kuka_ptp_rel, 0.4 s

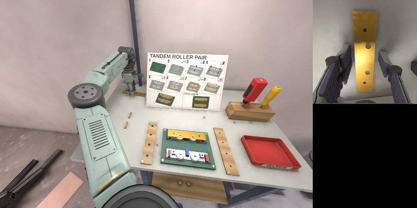R joints -21 101 95 53 -101 -93 -89, 893 -70 18, 1 0 -100, 84 -54 1, 49. Torso joints 601. Base. Head -18 43. Camera 235 -26 487, 70 -23 -68, -31 -95 0

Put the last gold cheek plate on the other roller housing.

PTP_REL {A1 0.08, A2 -0.11, A3 -0.01, A4 -0.23, A5 -0.03, A6 -0.04, A7 0.14}
GRIP(25.6)
